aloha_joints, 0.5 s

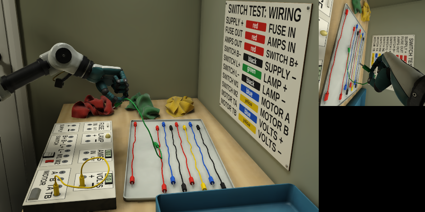R joints 27 39 86 22 -55 -41, 592 -552 201, 34 -64 -69, 90 43 5, 0, tips 17 38 106, 19 52 108, 6 45 62, -11 43 56, -22 42 50. Torso joints 348. Base. Camera 173 -1424 503, 50 81 -31, 85 -53 0
[0.470, 0.678, 1.508, 0.392, -0.967, -0.715, 0.00, 0.017, 0.038, 0.106, 0.019, 0.052, 0.108, 0.006, 0.045, 0.062, -0.011, 0.043, 0.056, -0.022, 0.042, 0.050, 0.348, 0.000, 0.000, 0.000]

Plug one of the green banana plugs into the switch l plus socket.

[0.471, 0.679, 1.506, 0.393, -0.966, -0.716, 0.00, 0.018, 0.044, 0.103, 0.020, 0.046, 0.104, 0.006, 0.045, 0.062, -0.011, 0.043, 0.055, -0.022, 0.042, 0.050, 0.348, 0.000, 0.000, 0.000]
